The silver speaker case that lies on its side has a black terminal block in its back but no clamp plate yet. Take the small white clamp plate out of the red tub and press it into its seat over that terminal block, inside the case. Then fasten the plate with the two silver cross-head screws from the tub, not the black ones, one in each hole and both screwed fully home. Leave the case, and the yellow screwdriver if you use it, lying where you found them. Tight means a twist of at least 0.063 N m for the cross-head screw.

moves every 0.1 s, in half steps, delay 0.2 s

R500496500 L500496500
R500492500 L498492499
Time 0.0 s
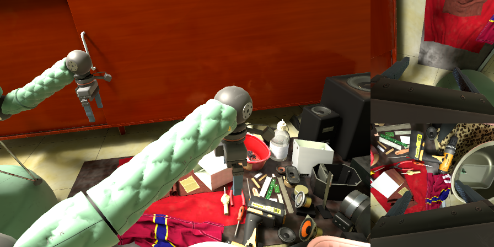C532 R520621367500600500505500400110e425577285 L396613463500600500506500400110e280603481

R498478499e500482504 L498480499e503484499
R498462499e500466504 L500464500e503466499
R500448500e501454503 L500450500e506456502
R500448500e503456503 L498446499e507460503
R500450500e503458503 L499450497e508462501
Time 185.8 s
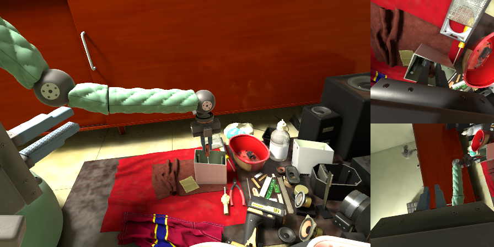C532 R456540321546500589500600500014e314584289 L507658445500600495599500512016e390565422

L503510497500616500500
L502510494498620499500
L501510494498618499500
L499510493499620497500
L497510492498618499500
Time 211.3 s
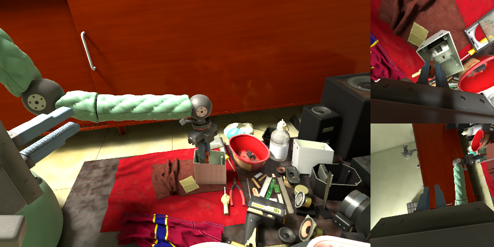C532 R456540321546500589500600500014e314584289 L504655430504600496570500571016e381570416

hold
hold
hold
hold
L499502502
L498506504
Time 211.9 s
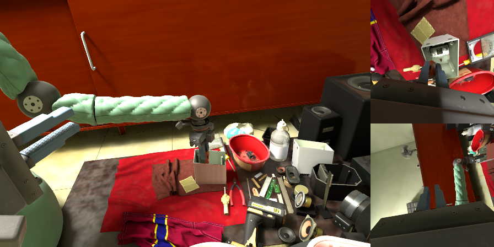C532 R456540321546500589500600500014e314584289 L504655430505600497553500585016e381570412

L498506504
L499504502
L500502500
L500502500
L500502500
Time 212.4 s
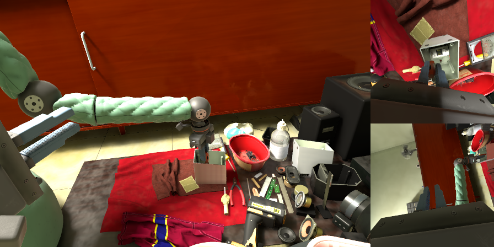C532 R456540321546500589500600500014e314584289 L504657430505600497553500585016e381570412

L500502500
L498506499
L498510499501504498500
L499510502501524498500
L499510502500548500500
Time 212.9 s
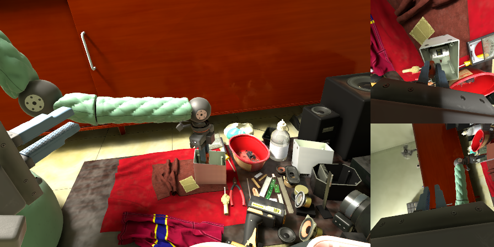C532 R456540321546500589500600500014e314584289 L504657430505600497553500585016e382569412

L501510503500580500500
L503510503501604498500
L503510503498614499500
L504510502498616499500e523486562
L503510499500618500500e527482559
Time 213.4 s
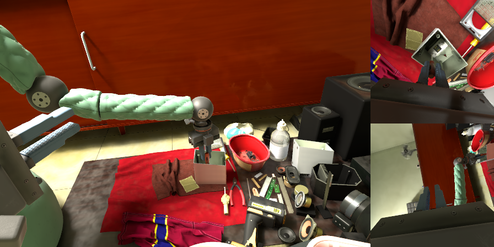C532 R456540321546500589500600500014e315584289 L505657431502600495594500535016e383569420

L503510497500620500500
L502510496500620500500
L502510496498618499500
L500510496500620500500
L498510495500620500500
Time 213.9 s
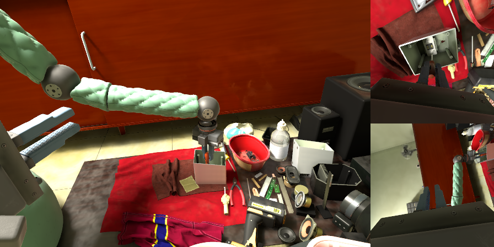C532 R456540321546500589500600500014e314584289 L507657430496600496576500435016e389565434

L496510494500618500500
L496510494500616500500
L493510495500618500500
L492510494500618500500
L491510496501620498500
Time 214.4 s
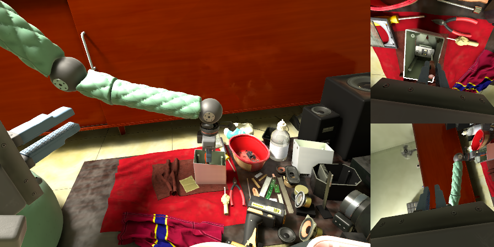C532 R456540321546500589500600500014e314584289 L508657428494600501478500402016e393562443

L490510498500618500500
L489510500500620500500
L489510500500616500500
L488510502501620498500
L488510502501616498500
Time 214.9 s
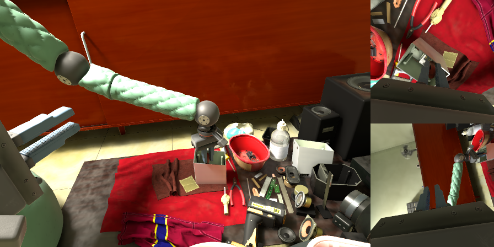C532 R456540321546500589500600500014e314584289 L506657427498600506404500474016e393560452

L489510504500596500500
L491510505500568500500
L495510502500538500500
hold
hold
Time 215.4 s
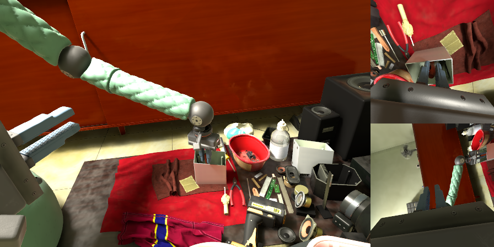C532 R456540321546500589500600500014e314584289 L505657427504600505415500553016e392557463

hold
L496504500
L497498501
L498492499
L498486499500498500500
L501484498500478500500
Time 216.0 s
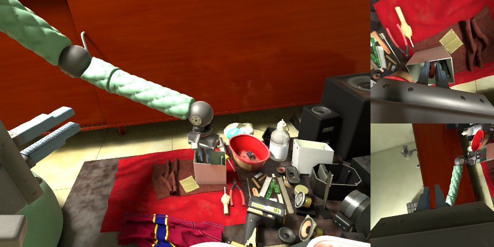C532 R456540321546501589500600500014e314584289 L505657427504600505417500555016e392557464

L503488497500450500500
L504494495500420500500
L505496498502396501500
L506498501502384501500
L506498501500382500500
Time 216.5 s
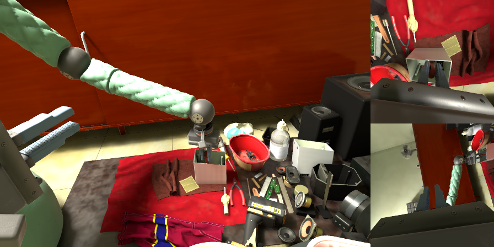C532 R456540321546501589500600499014e314584289 L505655427502600505403500524016e391558461

L505498504500384500500
L505496504500384500500
L504496506502386501500
L503496503503382499500
L502496505503386499500
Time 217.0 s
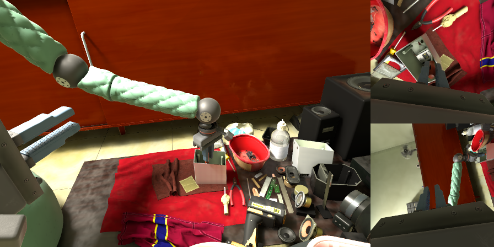C532 R456540321546500589500600500014e314584289 L507655428495600504432499427016e392561448

L499498506500384500500e500506470
L499498508500384500500
L497498507501384498500
L496496505501386498500
L494496504500382500500
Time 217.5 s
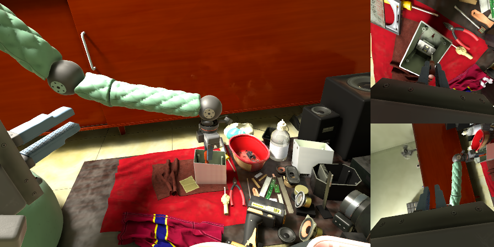C532 R456540321546500589500600500014e314584289 L507655429494600498534500406016e390564440

L494498504500382500500
L493498501500386500500
L493498501500386500500
L491498501502384501500
L493496497502382501500
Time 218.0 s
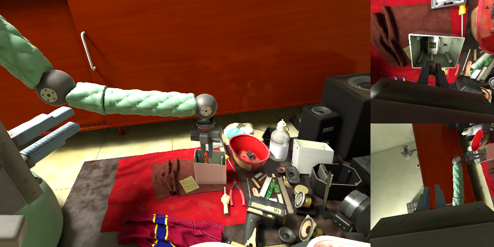C532 R456540321546500589500600500014e314584289 L506655430499600493599500484016e385568428

L493496495503386499500e493500445
L495498496503408499500e497498457
L496498498500432500500
L498496499500464500500
L500496500
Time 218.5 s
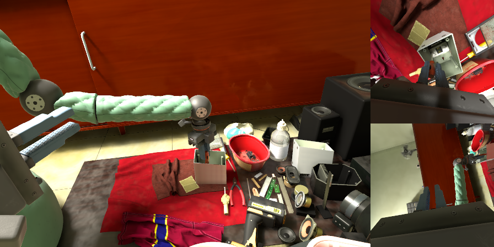C532 R456540321546500589500600500014e314584289 L504655430505600496566500575016e381570413

hold
hold
hold
L500502500
L502506501
L502504501
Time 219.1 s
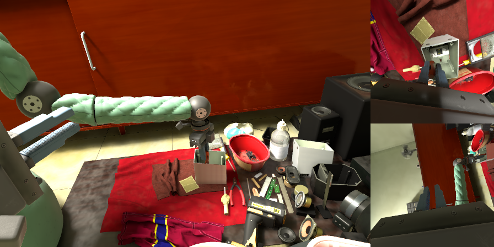C532 R456540321546500589500600500014e314584289 L504655430505600497553500585016e381569410

L500502500
L498502499
L500502500
L500502500
L499506502
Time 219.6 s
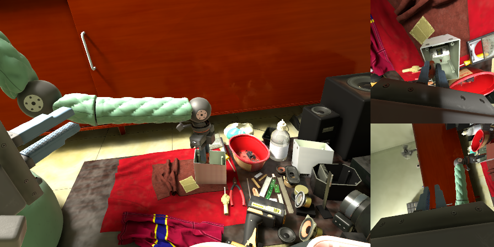C532 R456540321546500589500600500014e314584289 L505657430505600497553500585016e382569411

L497510501
L497512501500504500500
L497512501500524500500
L498512504500550500500
L500512504498580499500
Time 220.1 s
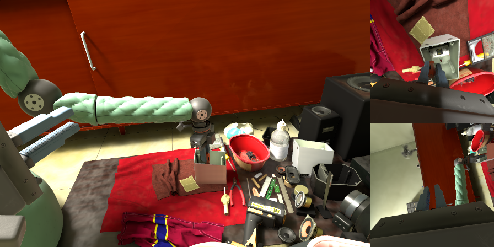C532 R456540321546500589500600500014e314584289 L505657430505600497554500584016e383569411

L503512503498606499500
L503512503500618500500
L504512502501616498500
L503512499499618497500e523486558
L503512499498618499500e526482555
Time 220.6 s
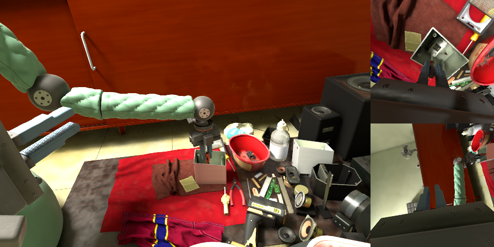C532 R456540321546500589500600500014e314584289 L506657430501600494597501524016e385568422

L503512497500622500500
L502512496501618498500
L500512496499620497500
L500512496498620499500
L498512495501620498500
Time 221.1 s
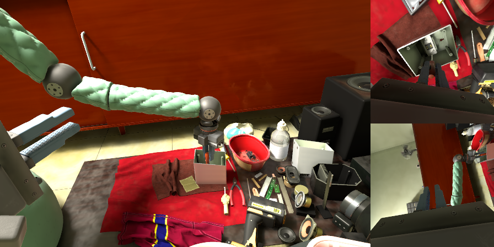C532 R456540321546500589500600500014e314584289 L508657430495600496567501426016e391564435

L496512494499618497500
L496512494499620497500
L495512496499618497500
L492512494499622497500
L491512496499620497500
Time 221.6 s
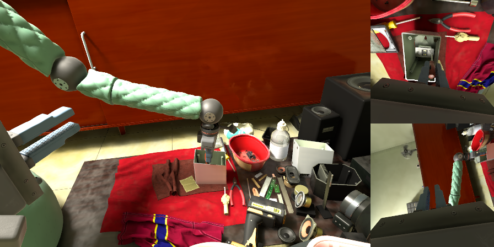C532 R456540321546500589500600500014e314584289 L508657428493600502466500406016e394561443

L490512498499620497500
L489512500498618499500
L488512502498620499500
L490512502498614499500
L492512503498594499500
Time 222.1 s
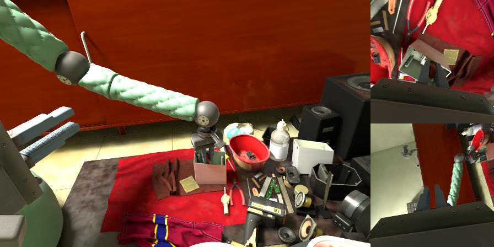C532 R456540321546500589500600500014e314584289 L506657427499600507401499488016e393559454

L494512504498570499500
L495512502498540499500
hold
hold
hold
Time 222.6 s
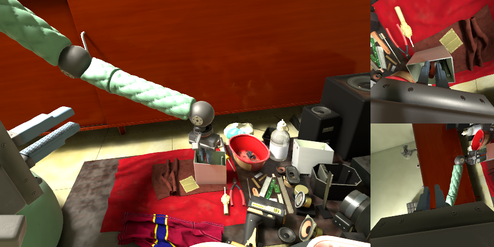C532 R456540321546500589500600500014e314584289 L505657427503600505418499557016e392557462

L497506501
L497498501
L497492501
L498488499500496500500
L501486498500476500500
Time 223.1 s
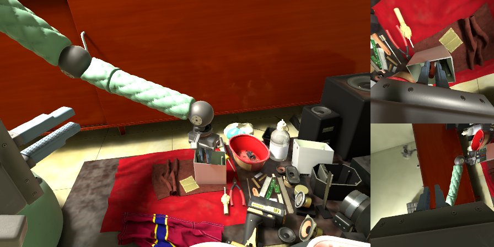C532 R456540321546501589500600500014e314584289 L505657427503600505419500559016e392557463

L503490499500450500500
L504494500500420500500
L507496499501396498500
L507496499501386498500
L506498501502384501500
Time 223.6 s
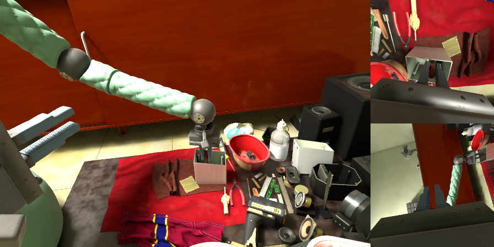C532 R456540321546501589500600499014e314584289 L506655427501600506401500517016e391559460

L504498502500382500500
L506498502500384500500
L504498506500382500500
L505496504502382501500
L501498507502382501500
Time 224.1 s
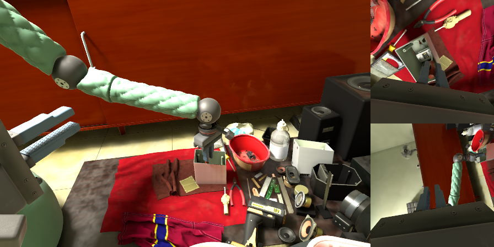C532 R456540321546500589500600500014e314584289 L507656428495600503438499421016e392562448

L499496508501384498500
L497496507501384498500
L497498507500382500500
L498496504500382500500
L494498504500382500500e489510465
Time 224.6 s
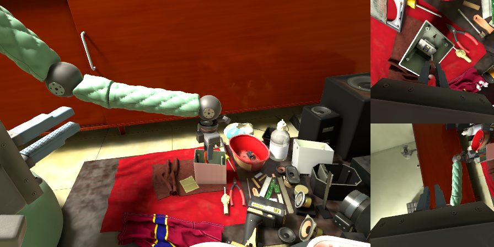C532 R456540321546500589500600500014e314584289 L507655429495600497541500409016e390564438

L492498503502382501500
L492498503500382500500
L494496499500382500500
L492498499502382501500
L494496498502384501500
